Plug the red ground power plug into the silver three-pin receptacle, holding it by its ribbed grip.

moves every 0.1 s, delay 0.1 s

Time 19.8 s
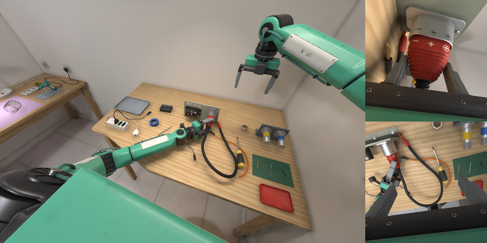C546 R575584373500600499592500460110e614548291 L546650386585505552501400508063e418639315

hold
L505496520
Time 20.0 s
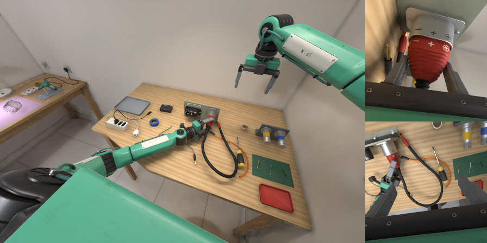C546 R575584373500600499592500460110e614548291 L547650386585505552501400507063e419639315

hold
hold
hold
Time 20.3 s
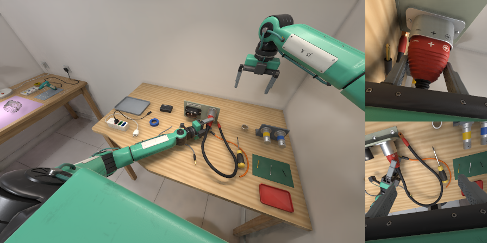C545 R575584373500600500592500460110e614548291 L547650387585505552501400507063e419639315

L505496519
L504496517500497499500
L504497514500498499500
L504497510500499499500
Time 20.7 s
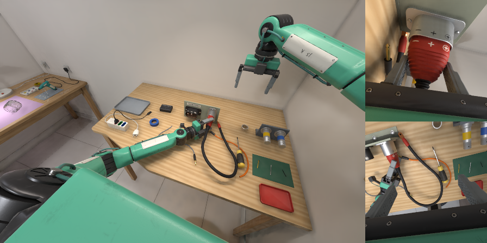C546 R575584373500600499592500460110e614548291 L547650386585505552501400507063e419639315

L503497507
L503498505
